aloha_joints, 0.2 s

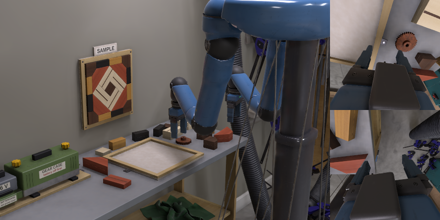R joints 29 3 113 0 -115 -41, 394 -389 73, 1 -1 -100, 21 -98 1, 94. L joints -33 17 93 0 -111 41, 458 -29 72, -2 0 -100, 14 -99 -1, 71. Torso joints 752. Base. Camera -868 1646 852, 61 -73 -30, -76 -64 0
[-0.572, 0.302, 1.622, 0.006, -1.939, 0.718, 0.76, 0.504, 0.044, 1.966, -0.002, -1.999, -0.716, 1.00, 0.752, 0.000, 0.000, 0.000]

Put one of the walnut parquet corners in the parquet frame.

[-0.664, 0.377, 1.512, 0.010, -1.895, 0.828, 0.76, 0.503, 0.044, 1.966, -0.003, -1.999, -0.715, 1.00, 0.752, 0.000, 0.000, 0.000]
